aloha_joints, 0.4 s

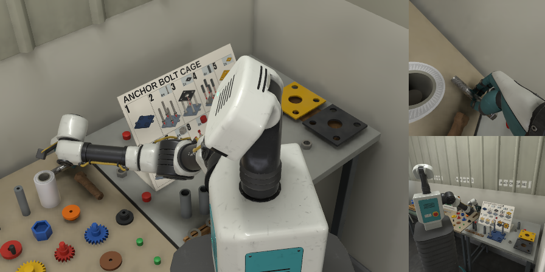R joints 19 43 64 12 -65 40, 435 -655 41, -13 -5 -99, 60 -80 -4, 14, tips 13 33 125, 20 64 128, 3 61 129, -10 40 66, -21 39 60. Torso joints 379. Base. Camera 147 637 1237, -7 -75 -66, -99 11 -2
[0.332, 0.742, 1.115, 0.205, -1.133, 0.699, 0.15, 0.013, 0.033, 0.125, 0.020, 0.064, 0.128, 0.003, 0.061, 0.129, -0.010, 0.040, 0.066, -0.021, 0.039, 0.060, 0.379, 0.000, 0.000, 0.000]

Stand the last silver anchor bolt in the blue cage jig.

[0.325, 0.766, 1.162, 0.227, -1.175, 0.702, 0.00, 0.013, 0.040, 0.123, 0.020, 0.058, 0.126, 0.005, 0.050, 0.124, -0.010, 0.040, 0.066, -0.022, 0.039, 0.060, 0.379, 0.000, 0.000, 0.000]
